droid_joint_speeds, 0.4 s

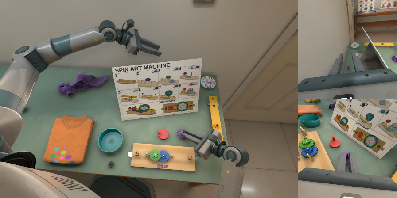R joints 12 26 -8 110 -105 85 -52, 534 -143 34, 17 79 -60, 98 -21 1, 11. L joints 69 46 -67 94 -95 42 -10, 777 153 241, 54 -65 -53, -77 -64 0, 36. Torso joints 632. Base. Camera 217 -143 832, 43 27 -86, 52 -86 -2

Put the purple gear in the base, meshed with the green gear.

[0.15, 0.05, -0.06, 0.33, 0.22, 0.27, 0.25, 1.00, -0.19, -0.09, -0.06, -0.15, -0.12, -0.21, -0.07, 0.70, -0.001, 0.000, 0.000, 0.000]
